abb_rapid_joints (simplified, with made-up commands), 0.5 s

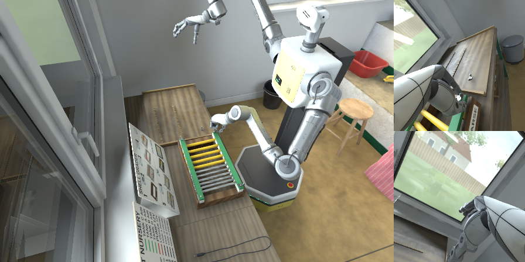R joints -12 128 29 112 -102 43 -115, 590 -355 492, 43 0 -90, 89 -15 43, 104, tips 9 -10 133, 25 112 135, 7 113 135, -11 113 131. L joints 40 41 -60 131 33 -71 39, 510 31 116, 4 -3 -100, -67 75 -5, 9, tips 16 -33 134, 17 -69 135, 7 -47 78, -11 -44 71. Torso joints 731. Base. Camera 894 896 1101, -20 -66 -73, -96 28 0
T_ROB_R: MoveAbsJ [-12.4,127.8,28.6,111.6,-101.9,42.8,-114.7], v10, fine, tool0;
T_ROB_R: g_MoveTo 103.7;
T_ROB_R: Set_thumb [8.7,-10.1,133.0];
T_ROB_R: Set_index [24.9,112.3,134.9];
T_ROB_R: Set_middle [6.5,112.7,135.3];
T_ROB_R: Set_ring [-11.4,113.2,131.3];
T_ROB_L: MoveAbsJ [40.5,41.5,-59.6,131.3,32.9,-71.4,38.7], v10, fine, tool0;
T_ROB_L: g_MoveTo 9.1;
T_ROB_L: Set_thumb [15.6,-32.7,133.8];
T_ROB_L: Set_index [16.7,-68.8,135.1];
T_ROB_L: Set_middle [7.1,-47.1,77.6];
T_ROB_L: Set_ring [-10.6,-43.8,70.6];
Set_torso [731.0];
Set_base [0.0,0.0,0.0];

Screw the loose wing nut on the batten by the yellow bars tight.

T_ROB_R: MoveAbsJ [-12.5,127.8,28.6,111.5,-101.8,42.7,-114.8], v10, fine, tool0;
T_ROB_R: Set_thumb [8.8,-9.9,133.1];
T_ROB_R: Set_index [24.9,112.2,134.9];
T_ROB_R: Set_middle [6.5,112.7,135.4];
T_ROB_R: Set_ring [-11.4,113.0,131.4];
T_ROB_L: MoveAbsJ [37.8,43.9,-58.9,136.4,31.1,-76.8,43.9], v80, fine, tool0;
T_ROB_L: g_MoveTo 18.2;
T_ROB_L: Set_thumb [15.0,-26.9,133.8];
T_ROB_L: Set_index [16.6,-74.8,134.7];
T_ROB_L: Set_middle [7.1,-47.1,79.6];
T_ROB_L: Set_ring [-10.6,-43.9,70.7];
